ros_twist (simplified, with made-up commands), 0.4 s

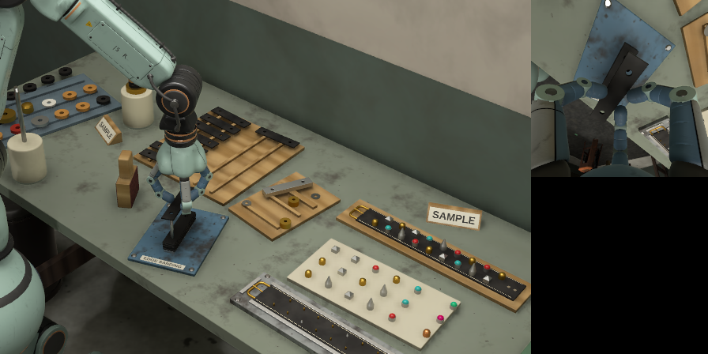R 229 -283 90, -1 0 -100, 34 -94 -1, 25, tips 0 -26 133, 15 11 131, -15 11 131. Base. Camera -756 -1236 1133, 65 49 -58, 62 -78 2

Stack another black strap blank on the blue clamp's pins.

twist: {linear: {x: -0.001, y: 0.000, z: -0.032}, angular: {x: 0.00, y: 0.00, z: 0.01}}
gripper: {position: 0.010}
thumb: {thumb_x: 0.000, thumb_y: 0.000, thumb_z: 0.000}
index: {index_x: 0.000, index_y: 0.000, index_z: 0.000}
middle: {middle_x: 0.000, middle_y: 0.000, middle_z: 0.000}
cmd_vel: {linear: {x: 0.000, y: 0.000}, angular: {z: 0.000}}
